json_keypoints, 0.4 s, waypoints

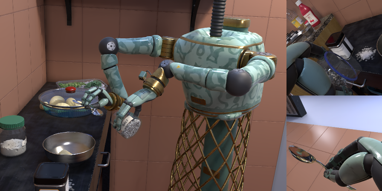R 461 -211 176, 96 6 -26, 27 -6 96, 0, tips 13 35 103, 17 45 105, 4 47 105. L 458 -44 166, 19 -18 -97, -98 -5 -19, 61, tips 13 -9 104, 18 -84 105, 3 -83 105. Camera 1154 561 559, -74 -59 -31, -63 77 6
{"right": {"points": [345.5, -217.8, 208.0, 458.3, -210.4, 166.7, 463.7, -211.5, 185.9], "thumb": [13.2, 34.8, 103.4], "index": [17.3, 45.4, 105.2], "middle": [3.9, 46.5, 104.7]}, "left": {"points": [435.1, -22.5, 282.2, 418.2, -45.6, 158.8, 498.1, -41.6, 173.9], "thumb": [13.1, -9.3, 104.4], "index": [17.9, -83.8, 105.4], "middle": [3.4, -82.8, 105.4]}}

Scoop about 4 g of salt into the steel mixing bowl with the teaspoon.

{"right": {"points": [345.3, -181.5, 192.0, 464.1, -169.2, 176.9, 465.1, -169.7, 196.8], "thumb": [14.5, 43.8, 100.2], "index": [16.8, 36.7, 101.5], "middle": [3.7, 42.8, 102.9]}, "left": {"points": [435.7, -36.5, 287.1, 424.6, -45.5, 163.4, 489.9, -43.5, 175.3], "thumb": [15.8, -44.4, 95.3], "index": [16.8, -68.2, 107.5], "middle": [3.9, -66.3, 105.1]}}
